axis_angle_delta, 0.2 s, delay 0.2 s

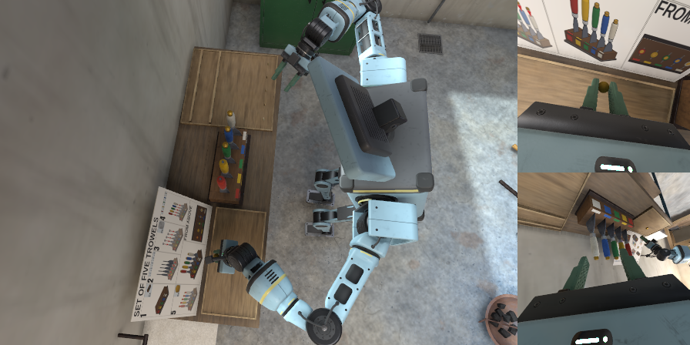R 392 -241 308, 51 57 -65, -75 66 0, 56. L 563 386 81, 50 0 -87, 0 -100 0, 19. Base. Camera 425 428 1282, 1 -31 -95, -99 -11 2

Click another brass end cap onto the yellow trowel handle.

right position: 0.0 0.0 0.0
left position: -2.5 -7.6 5.6; rotation: 0.53 0.81 -0.24 0.1; gripper: 0.0
base: 0.0 0.0 0.0
